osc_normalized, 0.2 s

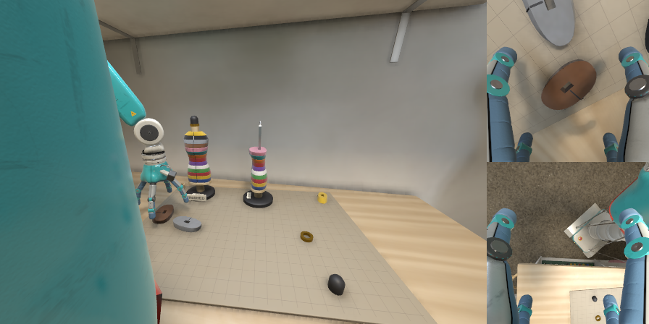R 312 -221 510, -28 -20 -94, -9 98 -19, 126, tips 0 -73 123, 72 0 123, 0 72 123, -72 0 123. L 171 585 61, 0 -1 -100, -48 -88 1, 126, tips 0 72 123, 72 0 123, 0 -72 123, -72 0 123. Base. Head 56 18. Camera 129 77 333, 54 78 -31, 82 -57 0

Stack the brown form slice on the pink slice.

[0.000, 0.000, 0.000, 0.000, 0.000, 0.000, -1.00, 0.000, 0.000, 0.000, 0.000, 0.000, 0.000, 0.000, 0.000, 0.000, 0.000, 0.000, 0.000, -0.005, -0.001, -0.038, 0.000, 0.000, 0.000, -0.89, 0.000, -0.056, 0.000, -0.056, 0.000, 0.000, 0.000, 0.053, 0.000, 0.056, 0.000, 0.000, 0.000, 0.000, 0.000, 0.000, 0.000]
